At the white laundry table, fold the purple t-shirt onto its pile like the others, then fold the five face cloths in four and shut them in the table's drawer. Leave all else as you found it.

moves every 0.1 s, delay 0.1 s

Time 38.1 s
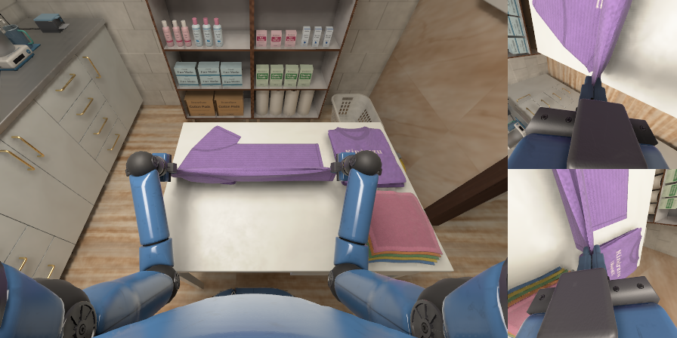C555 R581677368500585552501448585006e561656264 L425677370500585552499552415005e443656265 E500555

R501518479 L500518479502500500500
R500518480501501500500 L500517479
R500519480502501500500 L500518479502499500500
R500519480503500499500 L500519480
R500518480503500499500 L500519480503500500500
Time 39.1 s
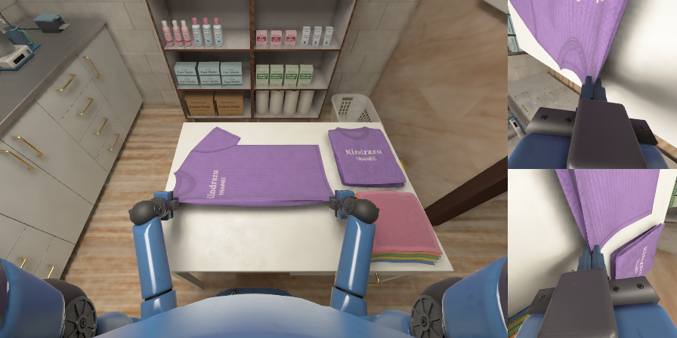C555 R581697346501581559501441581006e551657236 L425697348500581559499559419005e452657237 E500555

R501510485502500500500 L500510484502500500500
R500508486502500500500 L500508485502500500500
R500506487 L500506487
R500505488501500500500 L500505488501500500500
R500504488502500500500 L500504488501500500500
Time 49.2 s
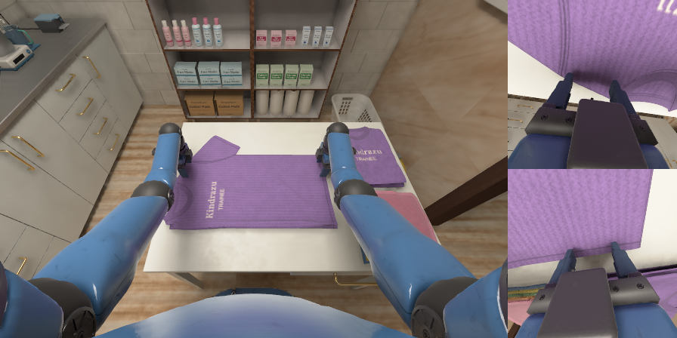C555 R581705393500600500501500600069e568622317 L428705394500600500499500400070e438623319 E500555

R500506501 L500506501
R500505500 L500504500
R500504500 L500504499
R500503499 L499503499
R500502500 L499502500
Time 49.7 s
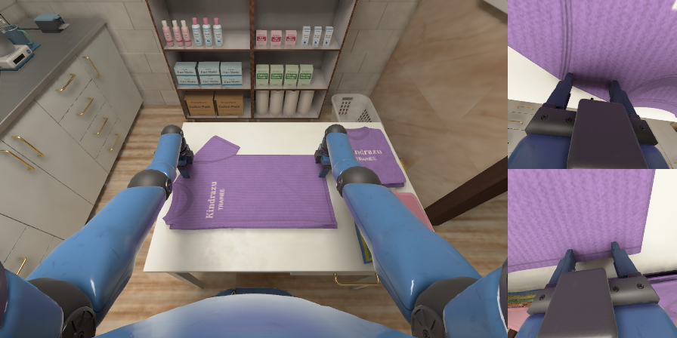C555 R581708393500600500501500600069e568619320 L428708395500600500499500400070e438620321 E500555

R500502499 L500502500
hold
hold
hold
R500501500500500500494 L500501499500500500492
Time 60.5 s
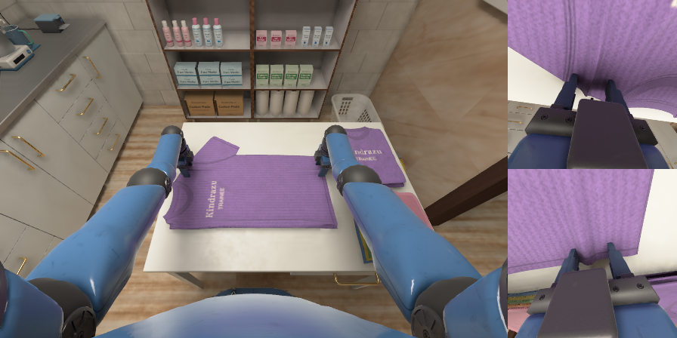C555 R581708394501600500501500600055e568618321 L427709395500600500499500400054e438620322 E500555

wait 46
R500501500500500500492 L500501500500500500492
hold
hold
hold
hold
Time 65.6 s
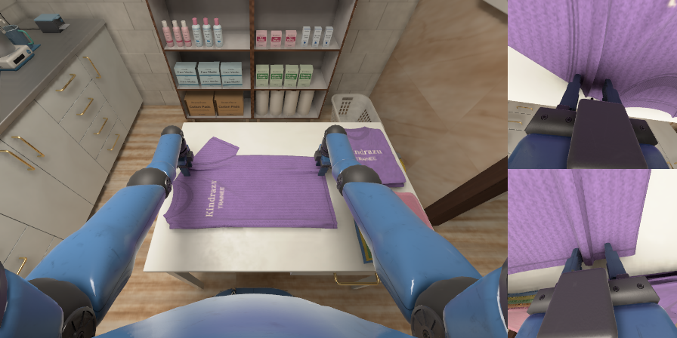C555 R581708394501600501501499600039e568618321 L427709395500600500499500400039e438620322 E500555

hold
R500501500500500500492 L500501500500500500492
hold
hold
hold
R500501500500500500492 L500501501500500500492
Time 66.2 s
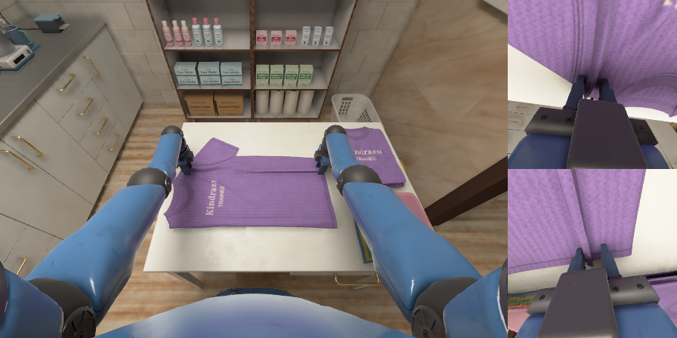C555 R581708394501600501501499600032e568618321 L427709395500600500499500400031e438620322 E500555

hold
hold
L500501500
R500501500500500500492 L500501500500500500493
hold
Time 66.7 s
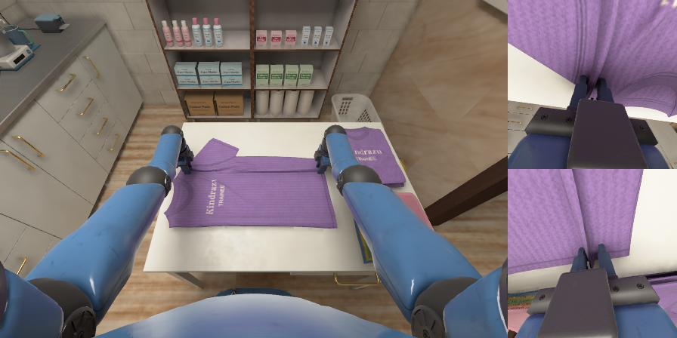C555 R581708394501600501501499600018e568618321 L427709395500600500499500400017e437619322 E500555

R500501499500500500497 L500501500500500500497
hold
hold
hold
R500501500500500500496 L500501500500500500495
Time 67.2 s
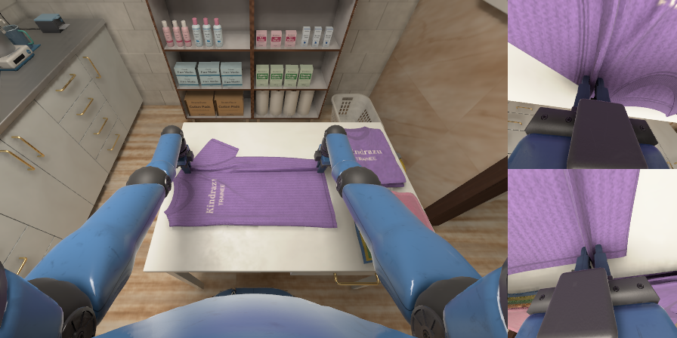C555 R581708393501600501501499600013e568619320 L427709395500600500499500400014e437619322 E500555

hold
R500501500500500500497
hold
L500502500500500500495
hold
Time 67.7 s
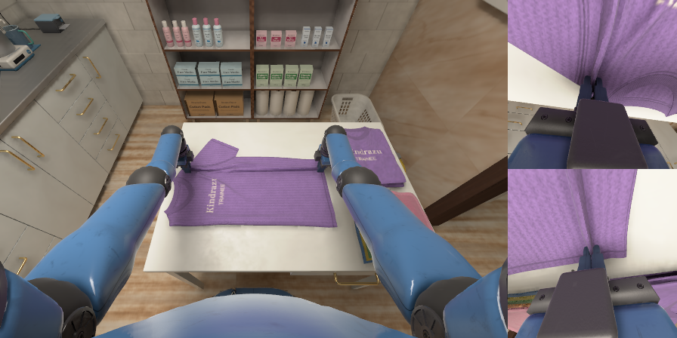C555 R581708394501600501501499600005e568619320 L427709395500600500499500400005e437619322 E500555

hold
hold
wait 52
R500500499 L500500499
R501497498 L500497498501500501500
R501493497501500500500 L499493497
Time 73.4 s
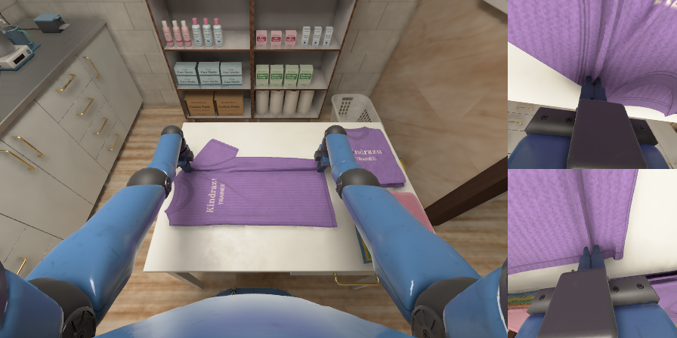C555 R581708393501600501501499600005e568622318 L428708394500600501499501400005e438622319 E500555

R500488495502500500500 L500488494502500500500
R500485491502500500500 L500484492503500500500
R500482490503500500500 L500483490503500500500
R500481490504500500500 L499481489503500500500
R500480489503500500500 L499480489503500500500
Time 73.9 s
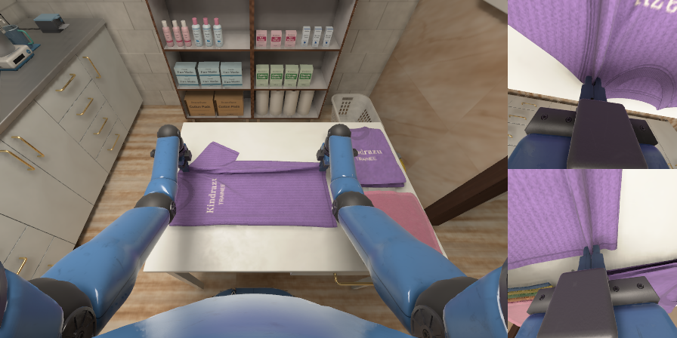C555 R581700389501600506501494600005e566634307 L427700390500600506499506400005e439635308 E500555

R501480489503500500500 L500479489503500500500
R501479489504500500500 L500479488504500500500
R501480487504500500500 L500480487504500500500
R501481487505500500500 L500481487504500500500
R500481486505500500500 L500481487505500500500
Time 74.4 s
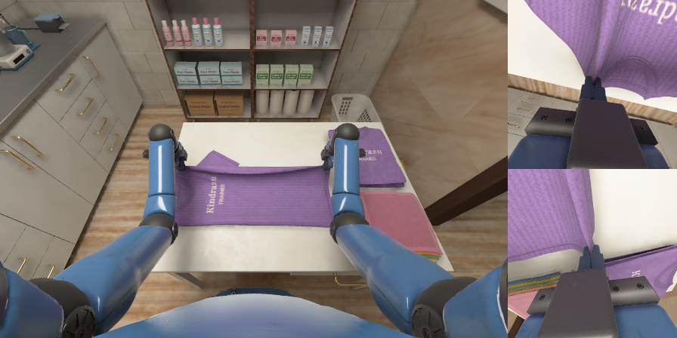C555 R581688382501599514501486599005e565643296 L427688384500599514499514401005e440643298 E500555

R500481485506500500500 L499481486506500500500
R501481484507500501500 L499481484507500500500
R501480482508500501500 L500480482509500500500
R500479481510500500500 L500479480510500500500
R500479480510500500500 L500479479510500500500
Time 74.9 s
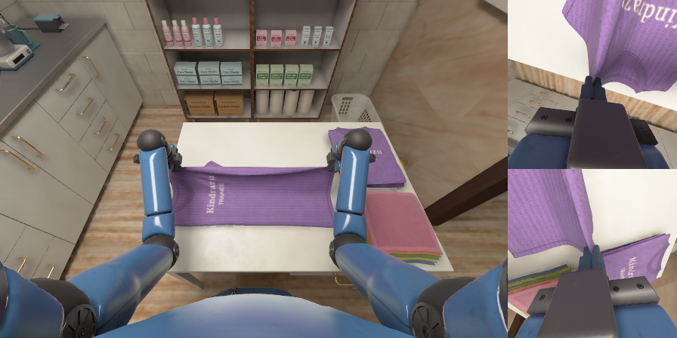C555 R581677373500596529501471596005e564650283 L427677374500596529499529404005e441650284 E500555

R501480479510500500500 L500480479510500500500
R501481479510500500500 L499481480510500500500
R500482481510500500500 L499482481510500500500
R500483482509500500500 L500484481509500500500
R500485481508500500500 L500485481509500500500
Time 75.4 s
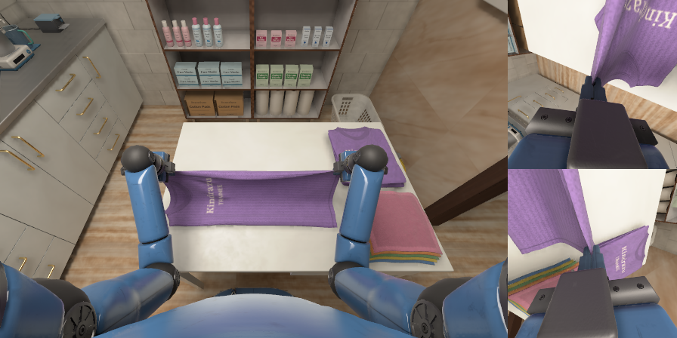C555 R581667362501589546501454589005e562655268 L427667363500589546499546411005e443655269 E500555

R500486481508500500500 L500485481509500500500
R501486481509500500500 L500486481509500500500
R501486480509500500500 L500486480509500500500
R500486479509500500500 L500486480509500500500
R500487480509500500500 L500486480508500500500
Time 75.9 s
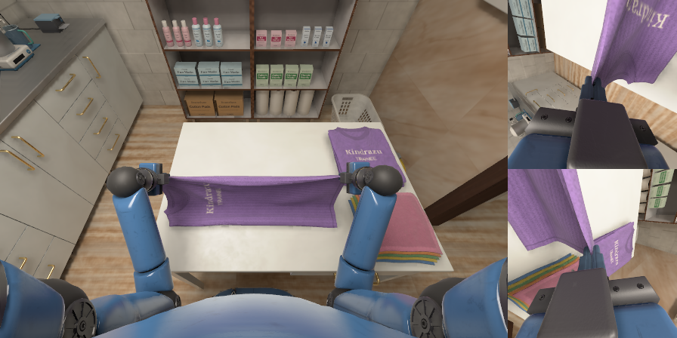C555 R581659351501580560501440580005e558658253 L427659353501580560499560420005e446658254 E500555

R500488481508500500500 L500488481508500500500
R500489483507500500500 L500489483508500500500
R501491485507500500500 L500490485507500500500
R500492488506500500500 L500492488505500500500
R500494491504500500500 L500495492504500500500
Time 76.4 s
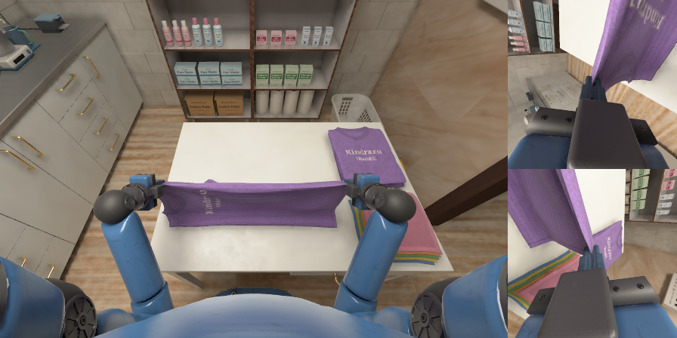C555 R580653342501570571501429570005e553658241 L427653343501571571499571429005e450658242 E500555

R500497495502500500500 L499497495
R501499498 L500499497501500500500
hold
hold
hold
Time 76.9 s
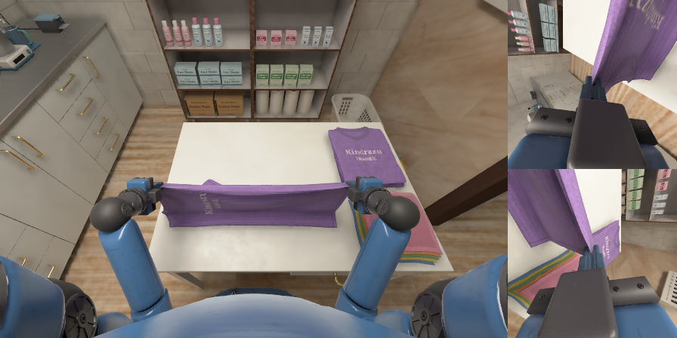C555 R581653340501569572501428569005e552657239 L427653342501570572499572430005e451657239 E500555

L499499500
hold
hold
hold
hold
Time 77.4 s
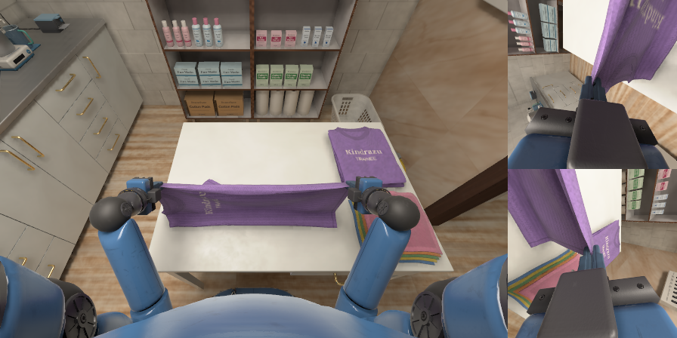C555 R581653341501569572501428569005e552657239 L426653342501570572499572430005e451657240 E500555

hold
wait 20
R500500501 L500501501
R500502503 L500502503
R500504506498500500500 L500503506499499500500
R500505508497500500500 L500505508497499500500
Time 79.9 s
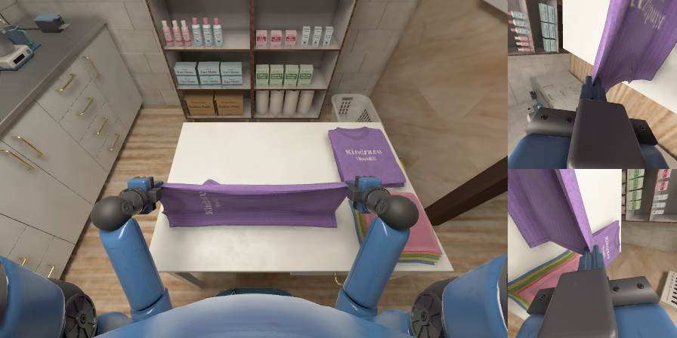C555 R581654342501570571501429570005e553658241 L426654344501570571500571430005e451658241 E500555

R500507510497500500500 L500507510497500500500
R500508511497500500500 L500508511497500500500
R500508511496500500500 L500508511496500500500
R500508511496500500500 L500509511496500500500
R500509512496500500500 L500510512496500500500
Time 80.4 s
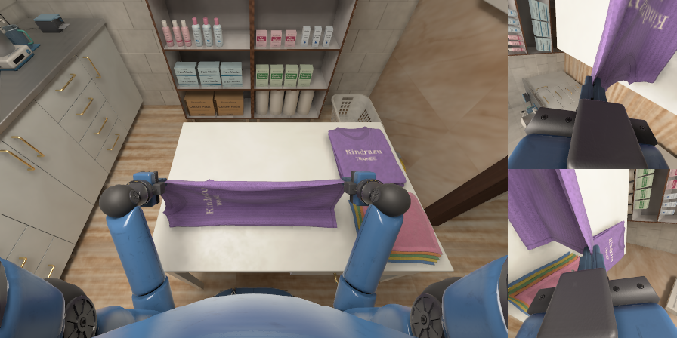C555 R581658348501575566501434575005e556658247 L427658350501575566500566425005e448658247 E500555

R500511513495500500500 L500510513495500500500
R500512514494500500500 L499512514494500500500
R500514515494500500500 L500514516494500500500
R501515517493500499500 L500515517493500500500
R500516518493500499500 L499516517492500500500
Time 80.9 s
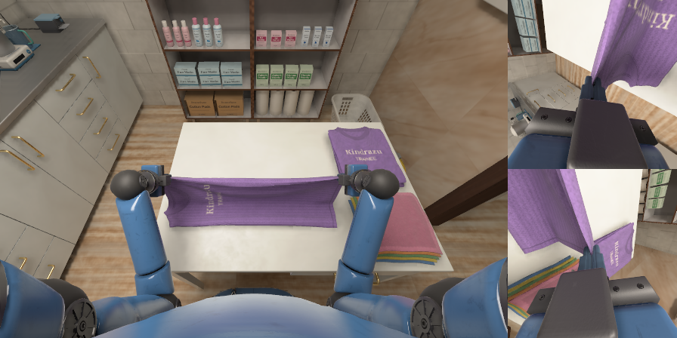C555 R581665356501582557500443582005e559657257 L427666358501582557500557418005e445657258 E500555

R500517518492500500500 L500517518492500500500
R500518518492500500500 L500517518492500500500
R500517518492500500500 L500517518492500500500
R500517517492500500500 L500517518492500500500
R500516517492500500500 L499517517493500500500
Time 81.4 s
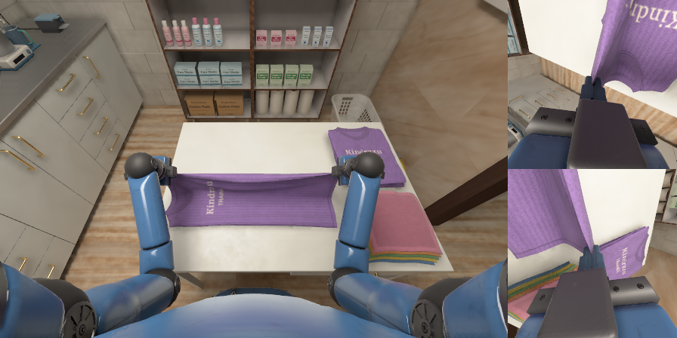C555 R581675366501590544500456590005e562655270 L427675368501590544499544410005e442655271 E500555

R500516517493501500500 L500516516493500500500
R500516516493501500500 L500515516493500500500
R500516516493500500500 L500515516493500500500
R500516516492500500500 L500516517492500500500
R500516516492500500500 L500516517492500500500
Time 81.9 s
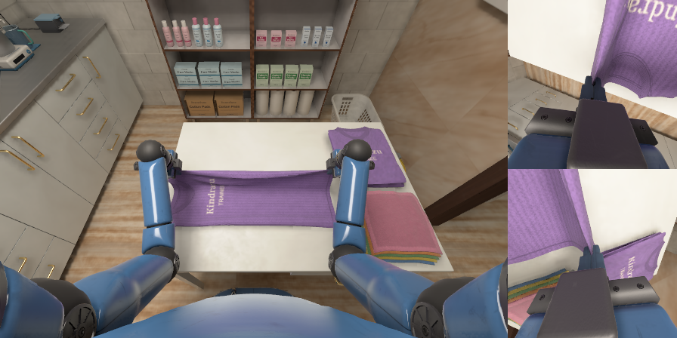C555 R581685376501595530501470595005e564650283 L427685377501595530499530405005e441650284 E500555

R500516517493500500500 L500516517492500500500
R500516517493500500500 L500517516492500501500
R500516516493500500500 L499516515493500501500
R500515515493500499500 L499515515494500500500
R500513513493500499500 L500514514494500500500
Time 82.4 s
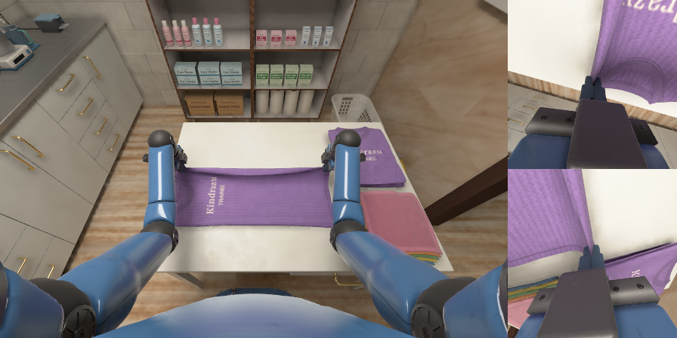C555 R581694385501599516501484599005e565642297 L427694386500599516499516401005e439642298 E500555

R500512512494500500500 L500512512494500500500
R500511511495500500500 L500511510494500500500
R500510509496500500500 L500509509495500500500
R500508507496500500500 L500508508497500500500
R500507507497500500500 L500507507497500500500
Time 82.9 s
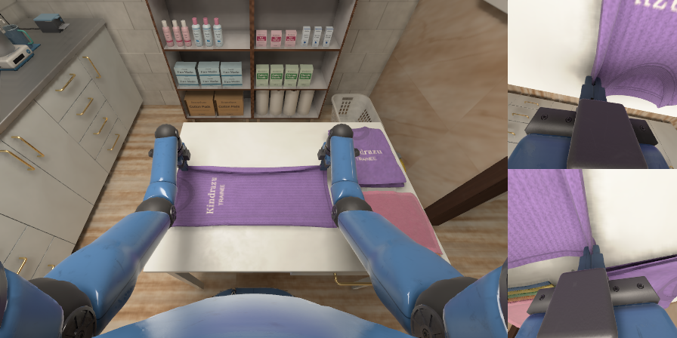C555 R581700390500600506501494600005e567633308 L427700392500600506499506400004e438633310 E500555

R500507507498500500500 L500507506497500500500
R500507505497500500500 L500506506497500500500
R500505505497500500500 L500506505
R499504505498500500500 L500505504498500500500
R499503503 L500503502
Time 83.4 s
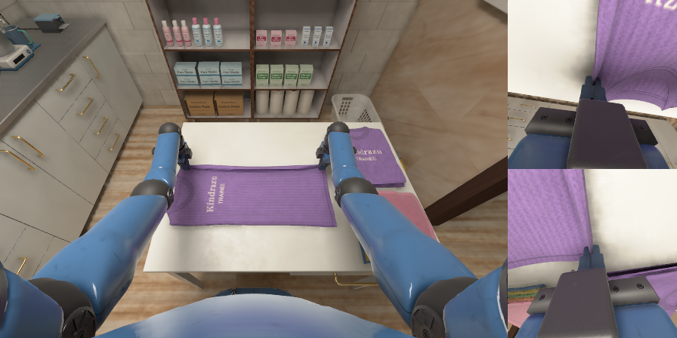C555 R581704394500600501501499600005e568623317 L427704395500600501499501400004e438624318 E500555

R500502501 L500501502499500500500
hold
hold
R500499500499500500500
hold
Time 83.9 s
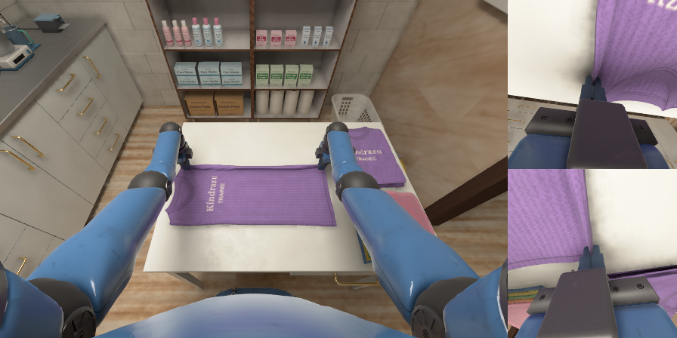C555 R581705394500600500501500600005e568621319 L427705396500600500499500400004e438621320 E500555

R500499500
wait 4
R500500500
R500500500500500500505 L500500500500500500510
L500500500500500500505
L500499500
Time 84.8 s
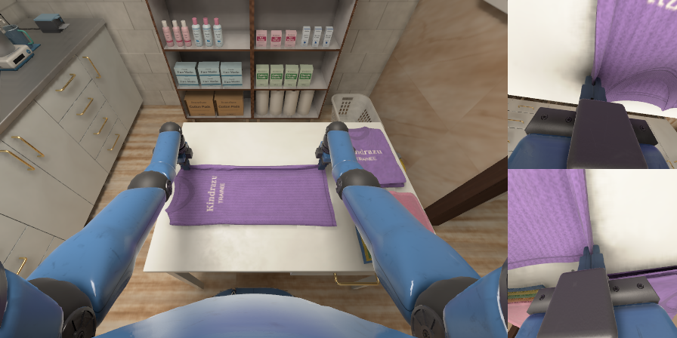C555 R581705394500600500501500600005e568621319 L427705396500600500499500400004e438621320 E500555

hold
hold
hold
hold
hold
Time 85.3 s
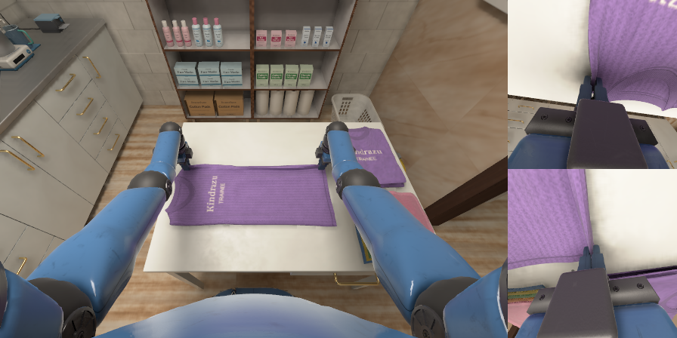C555 R581705394500600500501500600009e568621319 L427705396500600500499500400009e438621320 E500555

R500500500500500500517 L500499499500500500518
R500499500
hold
L500500500
hold
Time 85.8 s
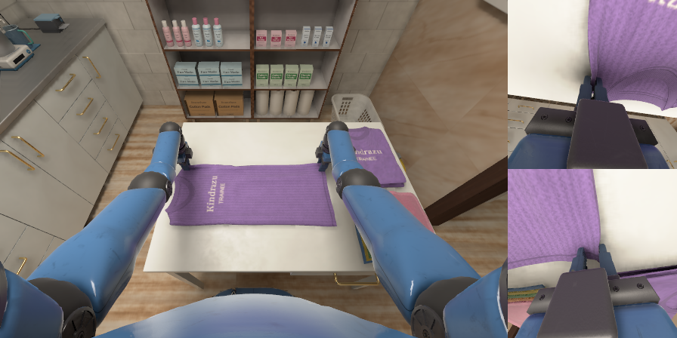C555 R581704394500600500501500600026e568620319 L427705396500600500499500400020e438622320 E500555

hold
R500500500500500500510 L500499500500500500509
hold
R500499499
R500499499
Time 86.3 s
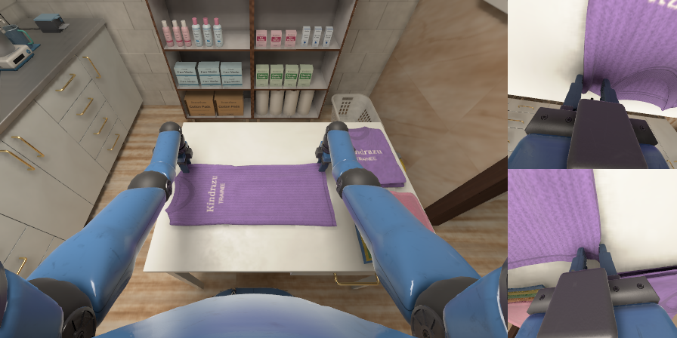C555 R581704394500600500501500600036e568621319 L427705396500600500499500400036e438621320 E500555

hold
R500498501501500500500 L500499500
L500499500501500500500
R500499501501500500500 L500498501
R500498502502500500500 L500498502502500500500
